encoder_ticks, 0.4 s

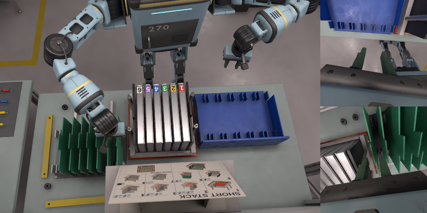R joints 118 41 -121 79 109 -76 38, 537 -314 1056, -1 0 -100, -10 -99 0, 26. L joints 129 62 -112 136 103 -84 55, 300 252 1100, 0 0 -100, -27 -96 0, 39. Torso joints 512. Base. Camera 845 -177 2119, -36 7 -93, 16 99 1
3396,2509,668,2945,3288,1185,2478,26,3514,2749,773,3599,3219,1097,2679,39,512,0,0,2048

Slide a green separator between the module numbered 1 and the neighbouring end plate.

3374,2511,667,2947,3274,1205,2481,26,3515,2749,773,3599,3219,1096,2679,39,512,0,0,2048
